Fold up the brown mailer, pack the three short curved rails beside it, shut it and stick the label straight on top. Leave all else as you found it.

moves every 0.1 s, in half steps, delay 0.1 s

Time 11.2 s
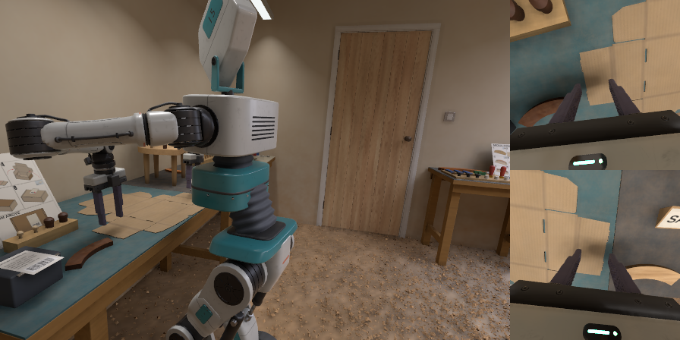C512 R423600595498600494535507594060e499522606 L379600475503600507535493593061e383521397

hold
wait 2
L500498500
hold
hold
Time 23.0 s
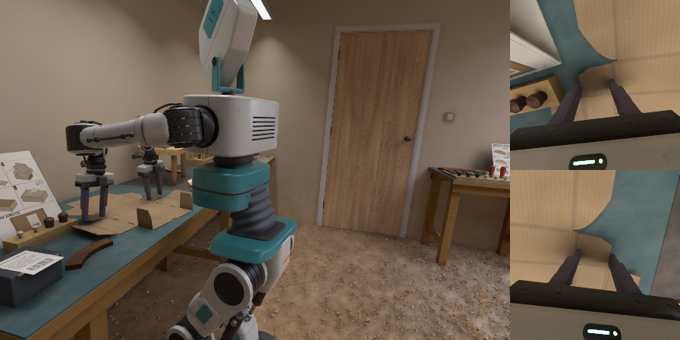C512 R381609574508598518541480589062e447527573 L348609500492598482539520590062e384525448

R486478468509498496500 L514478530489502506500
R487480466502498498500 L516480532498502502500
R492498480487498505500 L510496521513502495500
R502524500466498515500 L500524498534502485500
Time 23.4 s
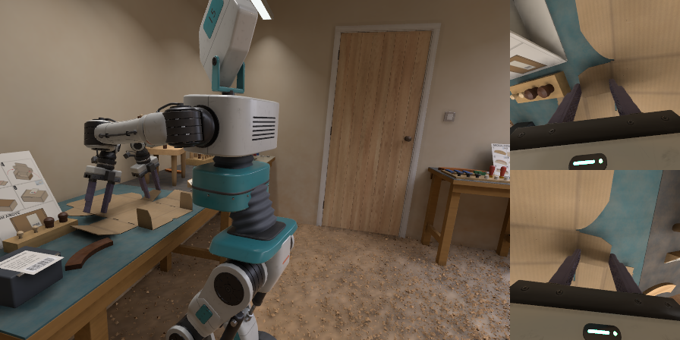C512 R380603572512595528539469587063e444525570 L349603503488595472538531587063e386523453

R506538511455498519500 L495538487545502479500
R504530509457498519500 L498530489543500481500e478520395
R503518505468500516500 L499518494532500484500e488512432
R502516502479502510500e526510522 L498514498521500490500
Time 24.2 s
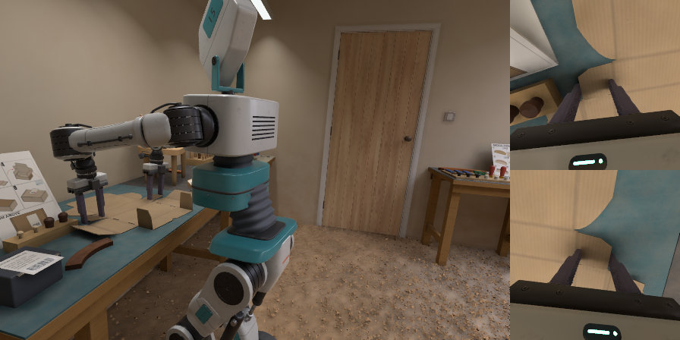C512 R381611574497600495541506591062e457530584 L348611500502600505540495592062e380527432

R489462475 L511460525
R486450468491498504500 L516450530509502496500
R482452459479498510500 L518452539521502490500
R478458450477500511500 L522458548525500489500
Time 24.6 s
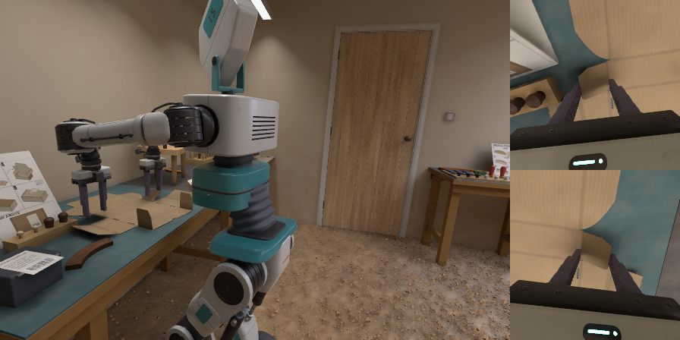C512 R379602571497600495540506591061e456527584 L350602504502600505540494591061e380523433

R477468448477500511500 L523470552525500489500
R475482445475500511500 L525484553525500489500
R475500445471500512500 L525500555527500488500
R475514445468500514500 L523514554530500486500
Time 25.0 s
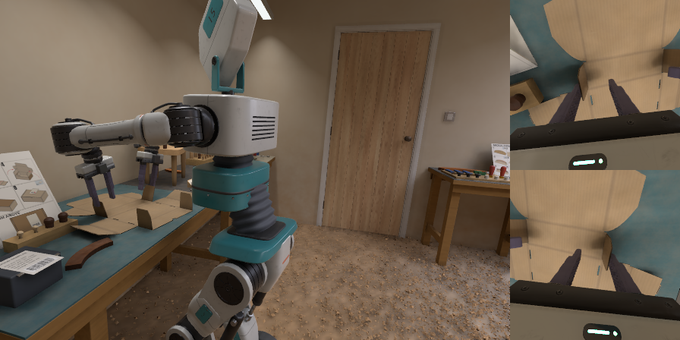C512 R374596559489597476539526588060e456529584 L355596515510597524539474588060e380526431

R477528454470500514500e509534498 L521530545530500486500
R483544464475500511500 L517542536525500489500
R489546477482500508500 L509544523518500492500e509534498
R495536487490500506500 L505536513511500494500
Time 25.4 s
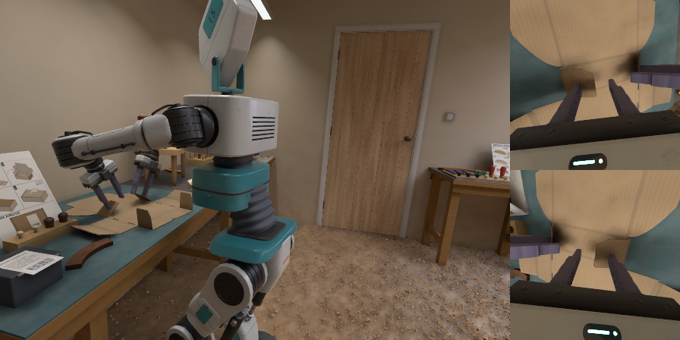C512 R370604549481588456535548580060e458537582 L359604525520588544535452580060e382535430

R499510496500500502500 L503510505500500500500
R498488498509500496500 L502488502491500504500
R502468502516500491500 L500468498484500507500
R508452512521500490500 L496452489479500510500
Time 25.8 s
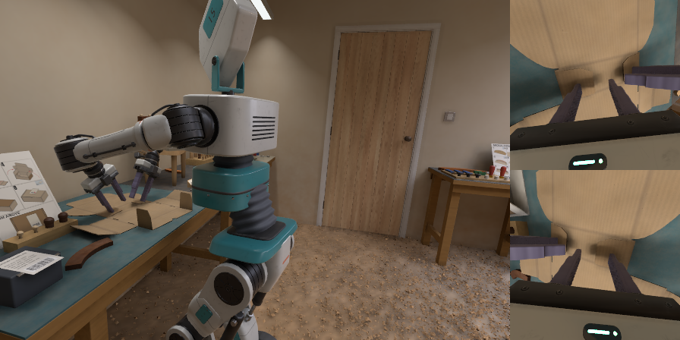C512 R370602549482591461536542583060e456535582 L359602525517590539536457583060e382532432

R508450518525500489500 L494448482475500513500
R506446518530500486500 L492444482468500514500
R529452500529484490500 L490452481472480506526
R569474476521454498500e519472527 L484472478480444496500e498470510
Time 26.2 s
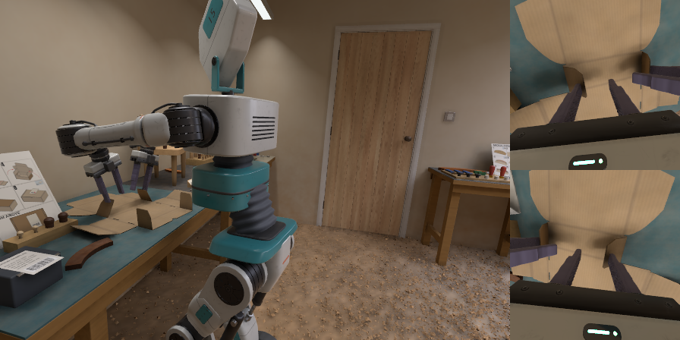C512 R372591551490597479537524590060e453525581 L358591522509597522537476590060e381522438

R592494461516434503500 L479488473486422491500e497482493
R595498449513428505500 L479492473488416489500e498488491
R583502436514426503500 L479492473488414487500e499490494
R563508417514426503500 L479494473488414487500e499492496
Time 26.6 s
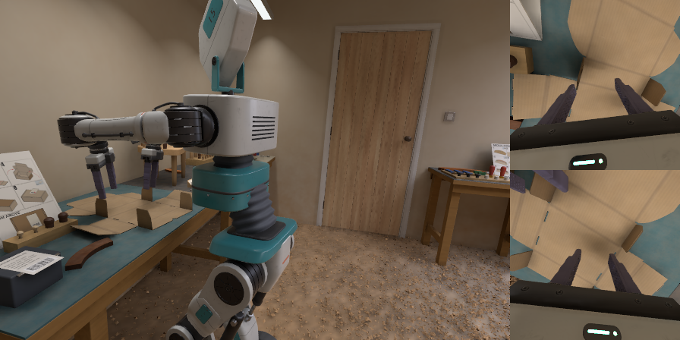C512 R391589542495599488490511599060e459522588 L354588516506599515479487597086e380518437

R543510405514428503500 L481502473488414489500e499496496
R530510398514430503500 L484512478488414489500e500498502
R523510396513430505500 L489526485490422490500
R521512396513430505500 L495542495492432492500
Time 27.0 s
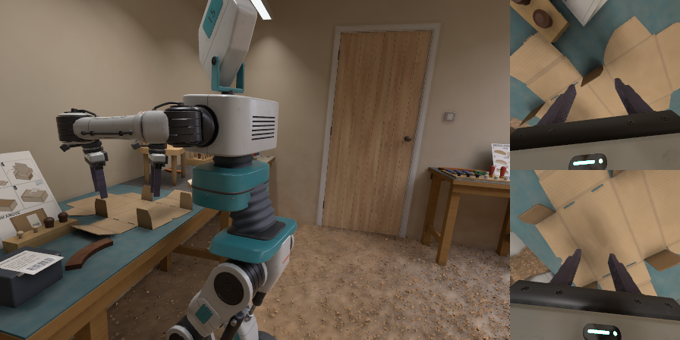C512 R400592521495600497438499579060e450522579 L350590511506599510423498564086e380519438

R520512398512436503500 L500564500493452494500
R522516398510446502500 L500588500
R524536409506464501500 L498576500
R526562426 L500536500
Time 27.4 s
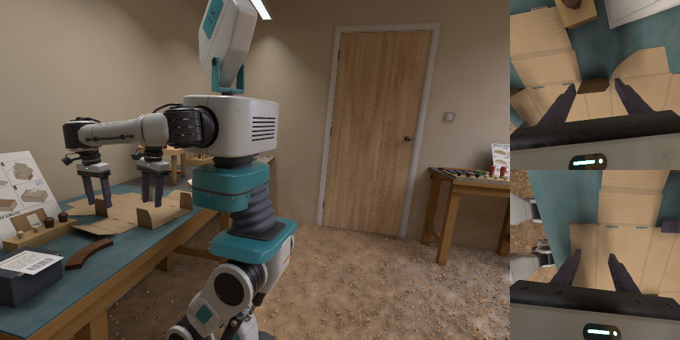C512 R405595499492600504410491543060e440524563 L350605510508599508409504540086e382527441

R521560451e490530463
R511530478498500502500
hold
hold
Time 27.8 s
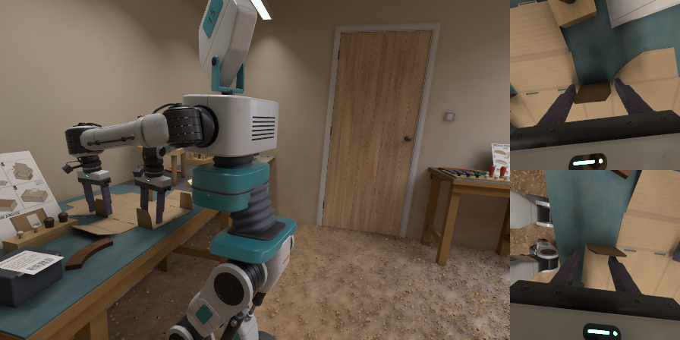C512 R409605490492600504409491540060e439528558 L350607510507599508409504541086e382527441

hold
R497516503 L505504497496498491500
R495532505 L510506494493498484500
R497532505 L509506498494500489500
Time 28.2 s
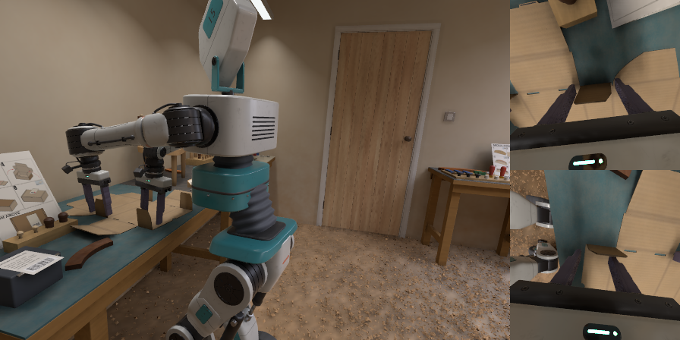C512 R409607490492600503409491540060e439530558 L350608510512599506409509540086e384528445

R497524503 L505502497
R489512506 L510500494
R480506508500500498500 L514500493
R477500509496502489500 L510502494
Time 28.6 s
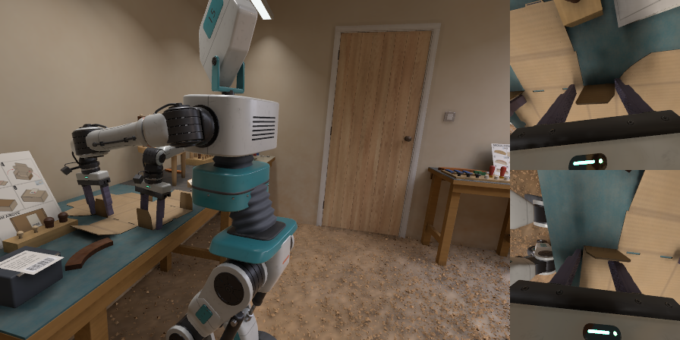C512 R408611491494600503409493540061e440531558 L353608509515599505409512540086e383528444

R479494510490502479500 L509502498
R481488512488502473500 L513504497
R479486512484502468500
R477482513486502468500 L513504495496500489500
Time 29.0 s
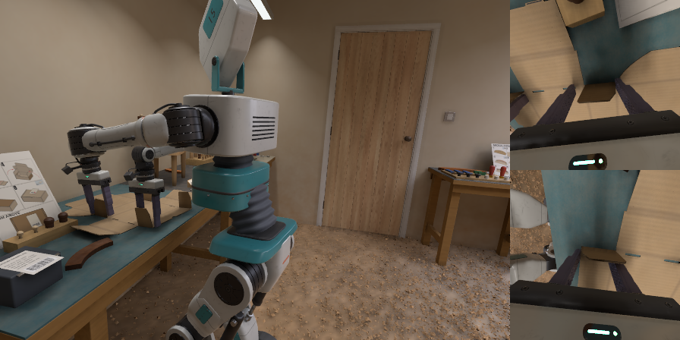C512 R407609491515599494409516539062e439533556 L352608509512599506408509539088e383528442

R472480514488502473500 L517502496493500484500
R470476514491504484500 L519502496493502486500
R468476516497504493500
R468480516498502498500
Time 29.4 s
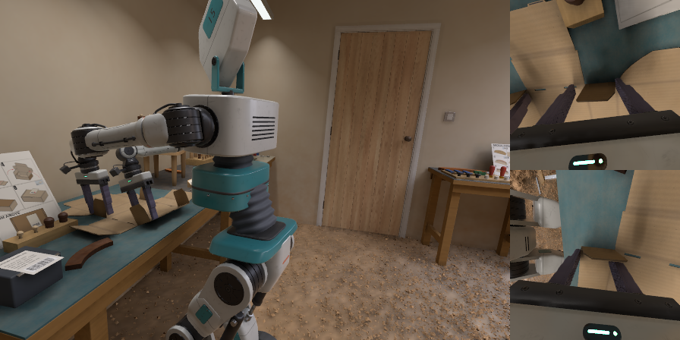C512 R404604492536592485415539536063e437533550 L351607509516599504409513539089e384528446

R472486514500502500500 L517506496
R498490500506500511500 L495498503
R514500493513500525500e509482543 L489498506500500498500
R532516486517500536500 L489496506
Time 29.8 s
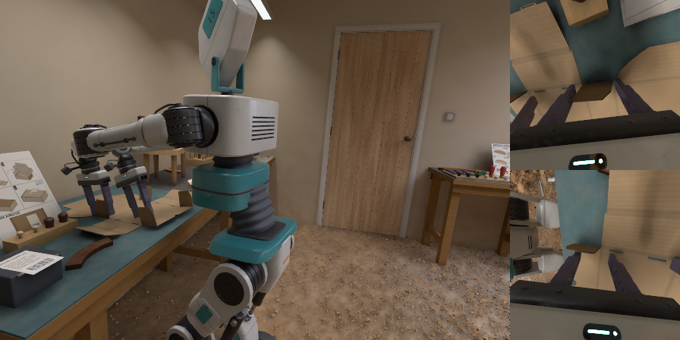C512 R401602494531594487414534538060e437530553 L353608509520598503410517539086e385528449

R539526482520502541500 L489492504
R534524483519500543500 L491490502503500507500
R525518489518498541500 L496492501504500509500
R512510492509500524500 L500496500503500507500
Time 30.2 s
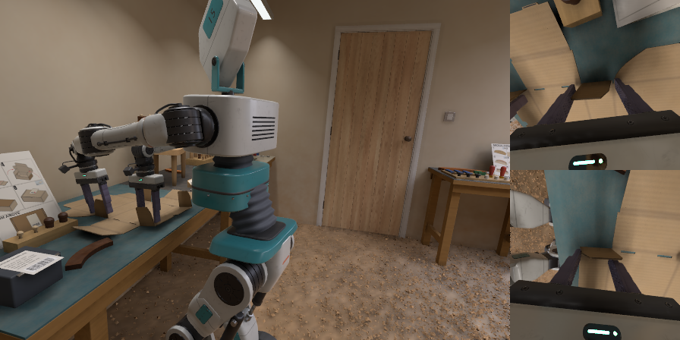C512 R408607491499600501408499540060e439528558 L351606509517598504409514539086e384527447

hold
L500500500
R502500500
hold
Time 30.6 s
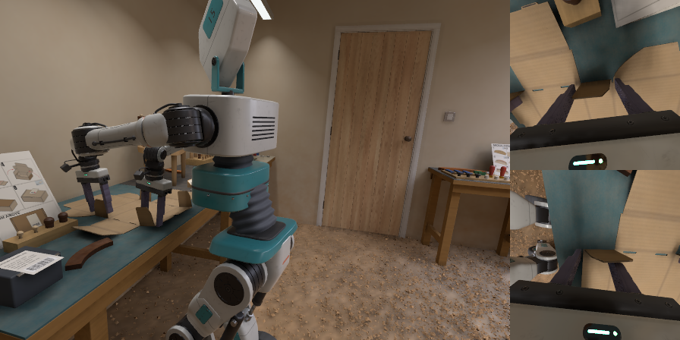C512 R409607490492600503409491541060e439528558 L351606509515599505409512539086e384527446

hold
hold
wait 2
R501516506502494502500 L503500495502496502500
R497530512503490505500 L509498488503492507500e486492452
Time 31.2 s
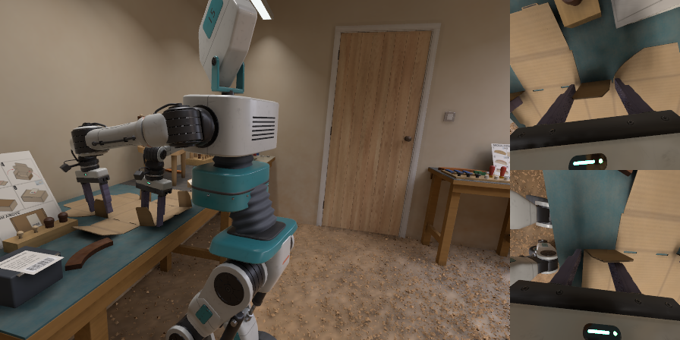C512 R409610491491600504408490538060e439529558 L351606509513599506408510538086e383527444

R489522512 L515498487503494505500e485488456
R479506510500498500500 L518496492e491492474
R477494511494500499500 L513494495e495496487
R477482511487500495500 L513488497e498498489
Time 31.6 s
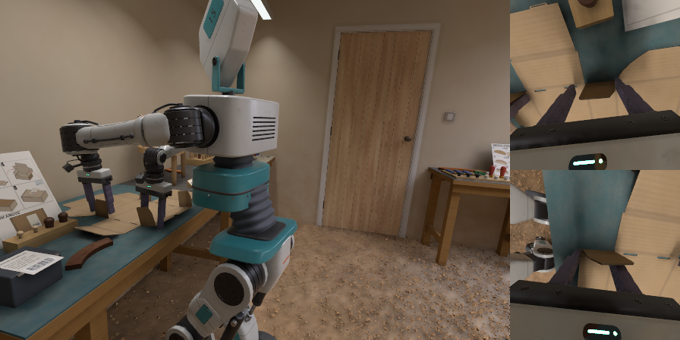C512 R408610492494600501407494536062e440530560 L353604507510599508407507536088e381525437

R475472511479500493500 L520486494e498498489
R471468510473502494500 L524482491e497492485
R467470511471502502500 L531480490e495488485
R463472512473504512500 L537478488
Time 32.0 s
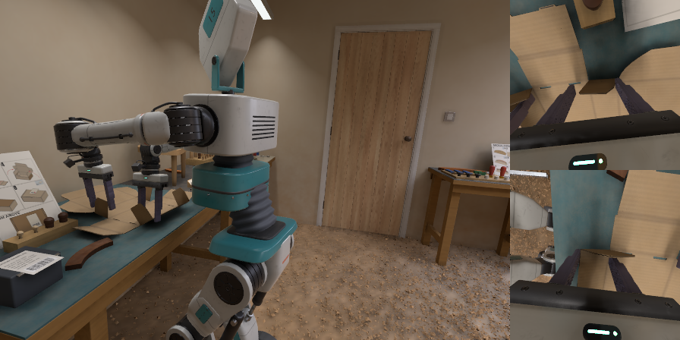C512 R404603493499598478407507535062e445530569 L356598506509599509407505536088e380522433

R460472514476504525500 L547476484495502487500
R455472517478502534500 L552476478492502482484
R453476518480500537500 L556482477491502477500
R454478515478500536500 L558488478489500477500
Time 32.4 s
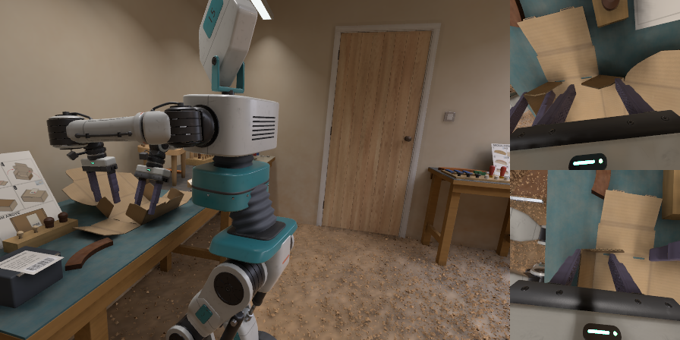C512 R397598495480591463407494535061e454533581 L363591503515599506407512536077e379520429

R461484512477498532500 L558500476490500479500
R467488509480498526500 L554510479
R478492507488498516500 L545522481498502500500
R487496505 L534530483504502511500
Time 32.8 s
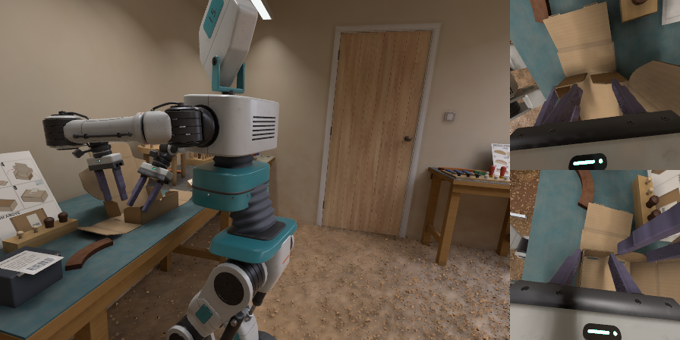C512 R392596497467580451408483535061e463537587 L374591500519598504408517535072e379520424

L525532487506500518500
R494498501500502502500 L519534490506500518500e501502469
R500498498 L511528494503500513500
R504492501 L509526498499500506500
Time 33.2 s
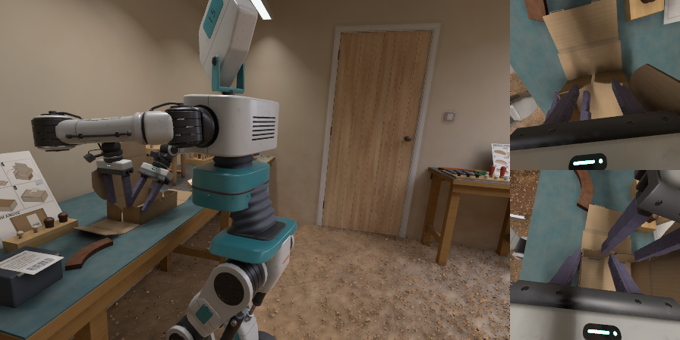C512 R391596497466580450408482535060e463538587 L376594499503599510407499536071e379519417

R519470518
R528448543500504498510e535466538 L511526496497502497500
R527458571496522489500e548464543
R524480587491544477500
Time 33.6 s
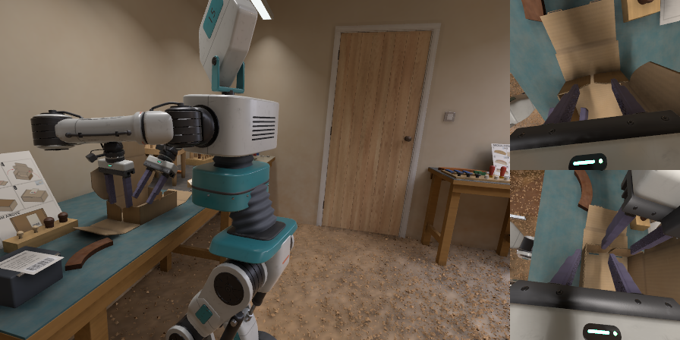C512 R397587509464581453413488547070e471532594 L376594499502599510407499536071e379519418

R521490593489562467500
R517492592488574461500
R515494593487578458500
R515496593487580458500
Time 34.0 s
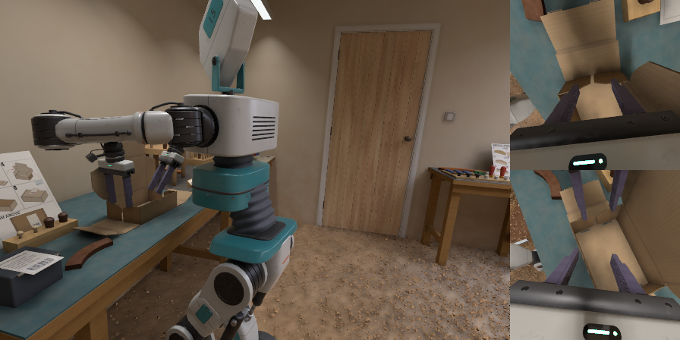C512 R401585530466587466453516587070e481528600 L377594499503599510407499536071e379519418

R515498593487580458500e527476516
R515502593486578460500
R512502595486578460500
R512500595486580460500
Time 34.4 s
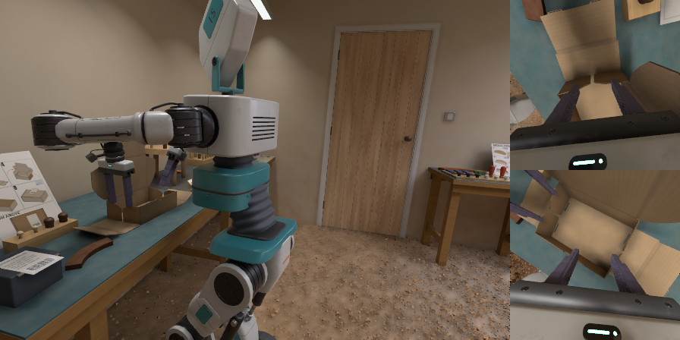C512 R404585548474593473509530595070e486525603 L377594499503599510407499536071e379519418

R513500593489582465500
R513502593492584472500
R515508591491586476500e523488507
R519516590491586476500e525488507
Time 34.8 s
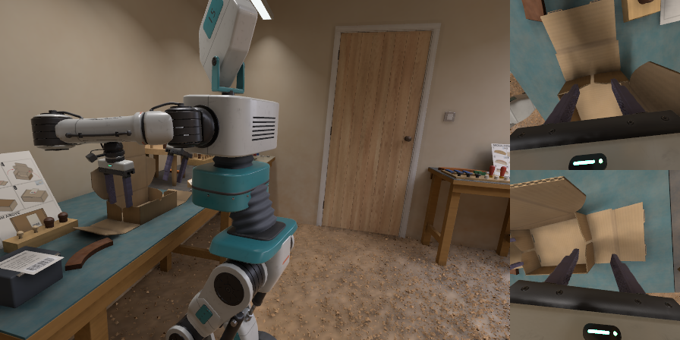C512 R407586569481596480571528565070e491522605 L377594499503599510407499536071e379519418

R524528587493586476500
R527536584493586476500
R530540580493586476500
R529546576493584476500
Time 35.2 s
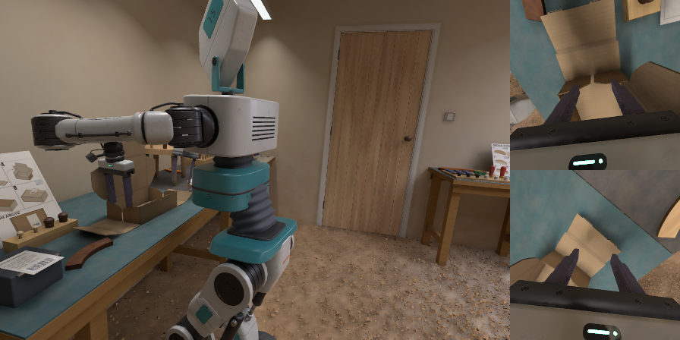C512 R413593588488598484599513504070e495523606 L377594499503599510407499536071e379519418

R522562560494570478500
R514572540495552485500
R506548520497528493500e497512497
R503516507500508498500e500500500
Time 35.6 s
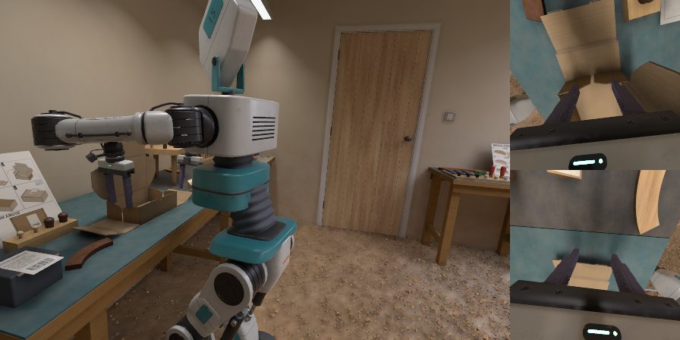C512 R416606597493598483593500464070e495527605 L377594499503599510407499536071e379519418

Re502498500
hold
R494504501
R472522504496494501500
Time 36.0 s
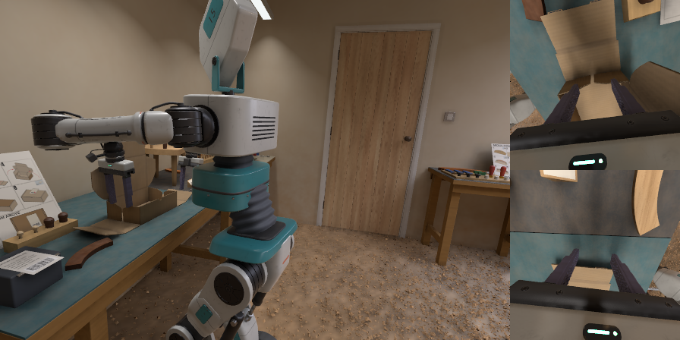C512 R416606597493599484593501464070e494527605 L377594499503599510407499536071e379519418

R454536504491488502500
R461526492491490502500
R480508479491496504500
R492496480478500507500
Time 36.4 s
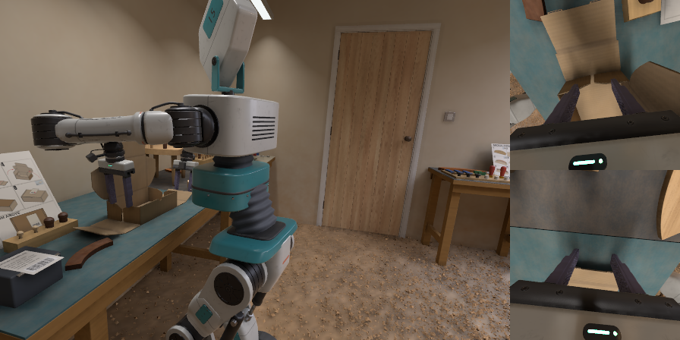C512 R409611596493597477595500470070e487530602 L377594499503599510407499536071e379519418

R495488487464500513500
R494480489466500513500
R495476487475498511500
R495472485489486512500
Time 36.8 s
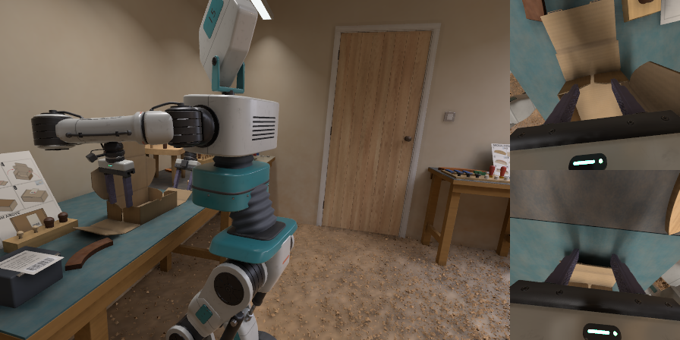C512 R408607593485588455595501470070e489533602 L377594499503599510407499536071e379519418

R495470485506472520500e516482510
R495472485518454531500e526480512
R497476485524442538500
R495478485526436542500
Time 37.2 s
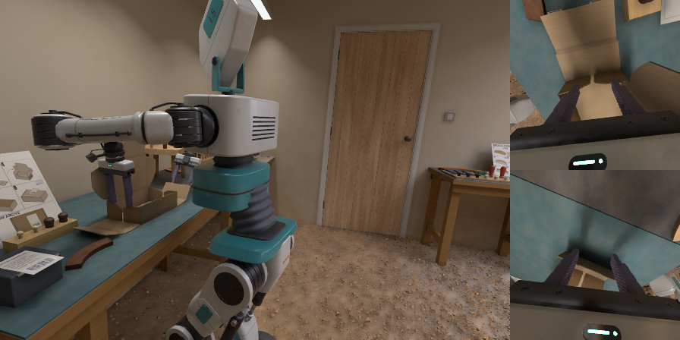C512 R407600589479589459597524504070e494530604 L377594499503599510407499536071e379519418

R492476480526434542490
R484476470524434542500 L507526495
R476476460524436542500
R476476450524440540500
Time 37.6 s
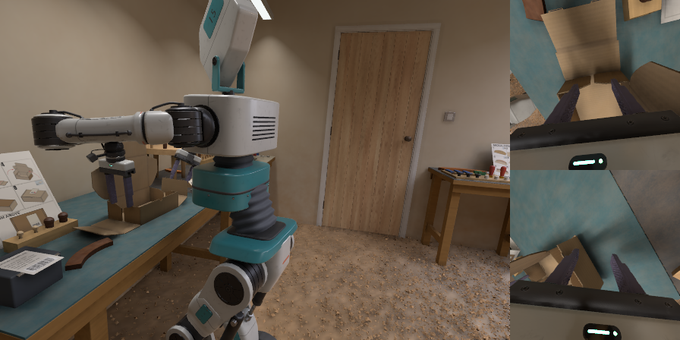C512 R404594583469588463570548554066e500530605 L377594499503599510407499537071e379519418

R478474442523444536500
R475478435520450531500
R472484430514456528500e484500499
R472498430507474516500
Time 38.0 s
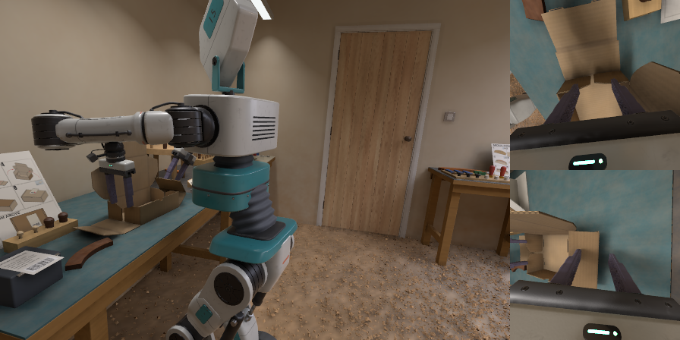C512 R399589569461584463530550581060e499530605 L377594499503599510407499537071e379519418

R476510433503492505500
R478520434503504507500
R479524438505510513491
R485518456504512519500
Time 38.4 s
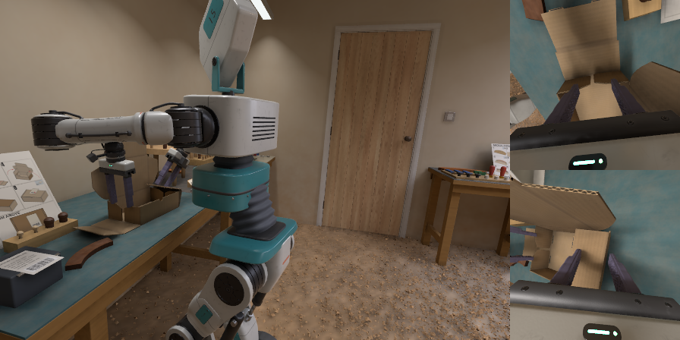C512 R393592553452581467526550583060e495533604 L377594499503599510407499537071e379519418

R489510473506514522500
R496512489519512518500
R499518494532510513500
R499526496539508508500
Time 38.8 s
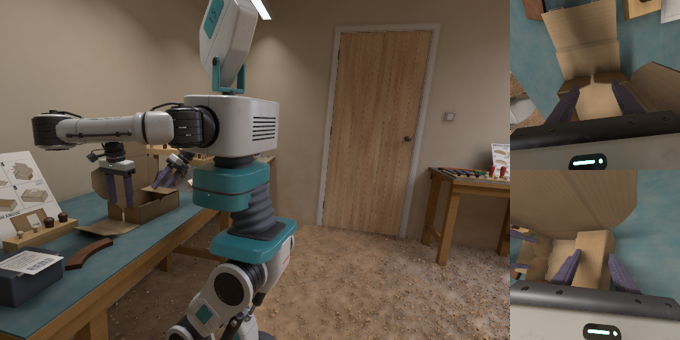C512 R393594552439577483528540587060e497536603 L377594499502599510407499536071e379519418

R498530502541508509500
R498532508543506509500
R499536504541504507490
R500542510534502503490
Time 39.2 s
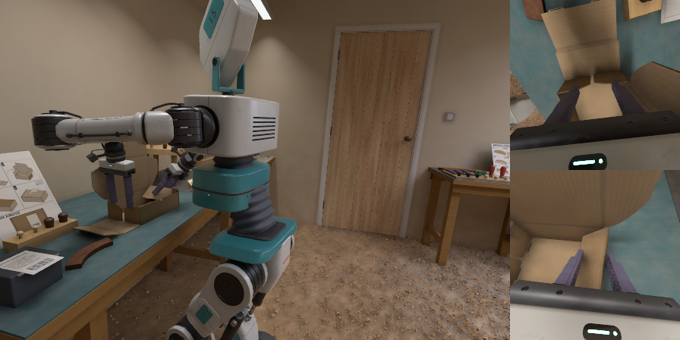C512 R393600553432572515531509595042e490544598 L377594499502599510407499536071e379519418

R502546511525500499467
R504534517515500497500
R504524511503498497490
R502516502497498495492
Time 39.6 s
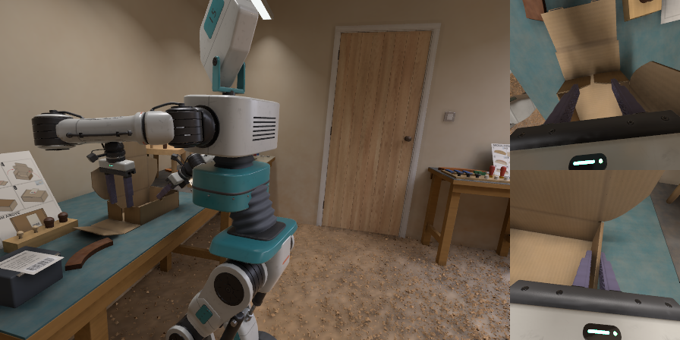C512 R394603556431569523531500595014e490548596 L377594499502599510407499536071e379519418

R502510502497498495493
R502508502499498496492e497490503
R499506504501500496492
R500506502501500496492
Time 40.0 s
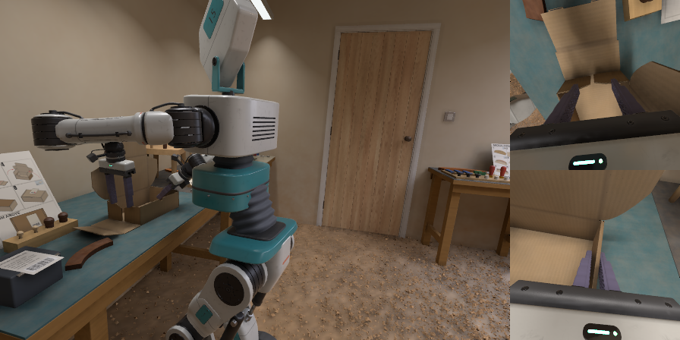C512 R394603556432570522531500595011e489547597 L377594499502599510407499536071e379519417

R498506500498498498495
R498506500498498498494
R498506500501498496495
R498506498501498496495
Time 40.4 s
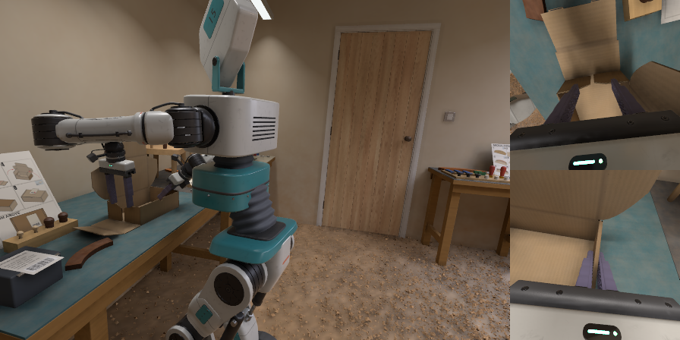C512 R394604556432570523532499595009e489547597 L377594499502599510407499536071e379519418

R498504498498496498495
hold
hold
hold
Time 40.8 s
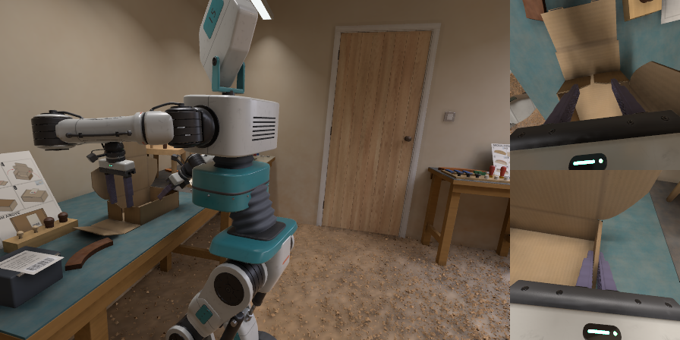C512 R394604557432570524532499595008e489547597 L377594499502599510407499536071e379519418

hold
R498504498498496498510
hold
L503524495
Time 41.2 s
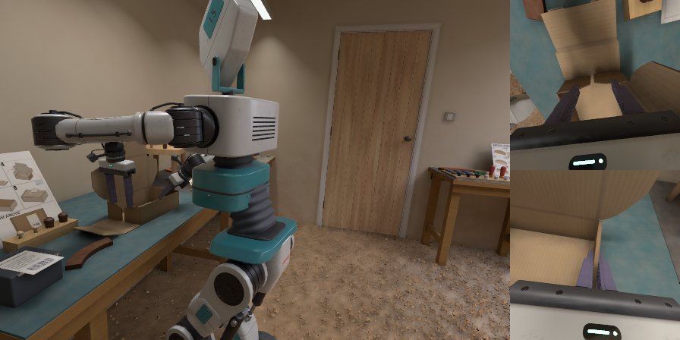C512 R394604556432570523532500595017e489547596 L377594499502599510407499536071e379519417

R500504502498496498492 L503504495
R499504506498498498491 L504478499496502499460
L513456536498522502460
R500500500 L522446576501544504460
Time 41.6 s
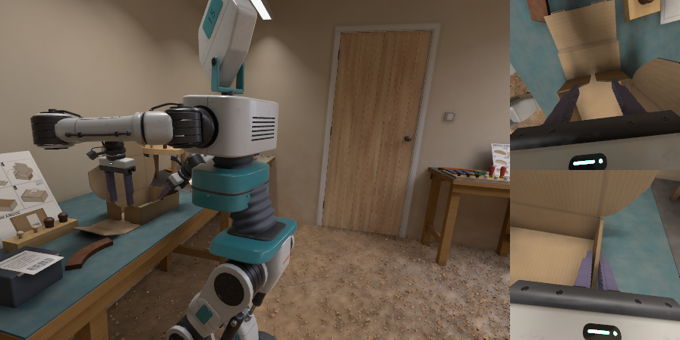C512 R394604556433571522531500595011e490547597 L379589502503600509410499543072e379517421

L527466600501560506460e507478600
L528488608503570507460
L527498610503574507468
L525502612503574507500
